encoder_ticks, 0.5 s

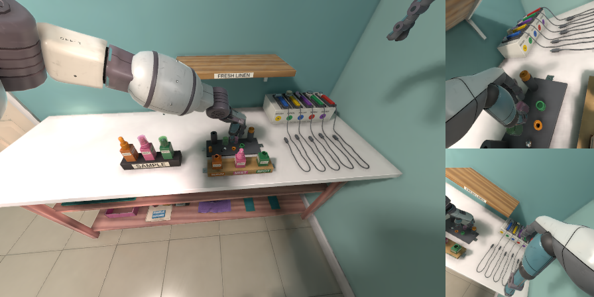R joints 46 108 14 115 102 -76 29, 556 -463 464, 0 0 -100, 100 0 0, 119, tips 21 -14 152, 30 130 154, 6 130 155. L joints 136 17 -124 96 68 -33 58, 771 -123 45, 1 0 -100, -78 63 0, 31, tips 21 -32 154, 34 -83 155, 9 -83 155. Torso joints 405. Base. Head -5 45. Camera 228 -7 518, 70 -7 -71, -10 -100 0
2571,3277,2212,3358,3213,1178,2379,119,21,-14,152,30,130,154,6,130,155,3596,2239,637,3141,2826,1675,2704,31,21,-32,154,34,-83,155,9,-83,155,405,0,0,2048,1986,2562

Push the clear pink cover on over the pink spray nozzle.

2570,3277,2211,3358,3213,1178,2379,119,21,-14,152,30,130,154,6,130,155,3586,2238,636,3139,2810,1677,2713,26,21,-36,154,34,-79,155,9,-79,155,405,0,0,2048,1986,2562
